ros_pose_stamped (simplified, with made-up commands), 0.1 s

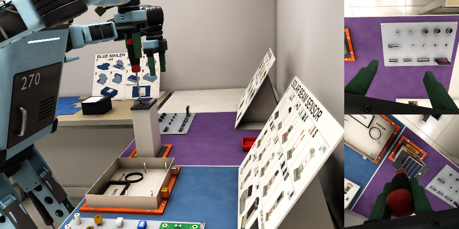R 418 22 342, 1 1 -100, -74 67 0, 29. L 408 323 243, 1 1 -100, 25 97 1, 76. Base. Camera 723 -927 428, -21 94 -28, 98 19 -9
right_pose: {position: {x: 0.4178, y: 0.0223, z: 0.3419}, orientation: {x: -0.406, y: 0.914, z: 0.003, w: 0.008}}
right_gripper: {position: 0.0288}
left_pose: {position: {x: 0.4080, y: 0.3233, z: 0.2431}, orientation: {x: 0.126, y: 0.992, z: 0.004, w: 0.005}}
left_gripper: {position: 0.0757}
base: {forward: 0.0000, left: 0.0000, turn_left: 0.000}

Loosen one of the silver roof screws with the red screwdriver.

right_pose: {position: {x: 0.4180, y: 0.0223, z: 0.3388}, orientation: {x: -0.408, y: 0.913, z: 0.003, w: 0.007}}
right_gripper: {position: 0.0003}
left_pose: {position: {x: 0.4082, y: 0.3235, z: 0.2429}, orientation: {x: 0.126, y: 0.992, z: 0.004, w: 0.005}}
